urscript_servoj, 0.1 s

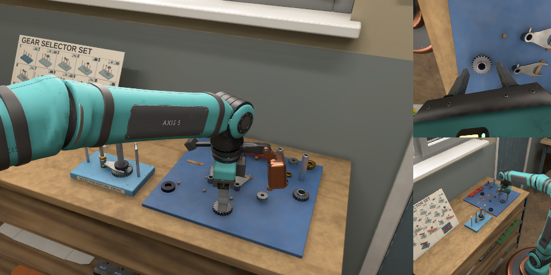R joints 40 -6 116 0 70 52, 456 -326 49, 0 0 -100, 100 -3 0, 61. Base. Camera -205 -327 619, 85 6 -52, 9 -100 3
servoj([0.6896, -0.1129, 2.0260, 0.0014, 1.2233, 0.9086])
rq_move(114)
set_base([0.000, 0.000, 0.0000])

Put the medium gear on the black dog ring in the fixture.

servoj([0.6886, -0.1042, 2.0563, -0.0026, 1.1874, 0.9111])
set_base([0.000, 0.000, 0.0002])
